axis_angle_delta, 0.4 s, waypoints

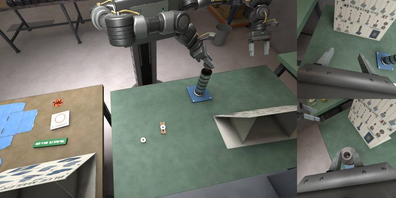R 474 212 268, 30 64 -71, 91 -42 0, 31. L 460 551 216, 70 -12 -70, -17 -99 0, 76. Base. Camera 961 -241 790, -57 13 -81, 29 95 -5

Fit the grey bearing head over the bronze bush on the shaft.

right position: 0.1 0.0 -2.0; rotation: 0.27 -0.78 -0.56 0.1; gripper: 0.0
left position: 0.0 0.0 0.0
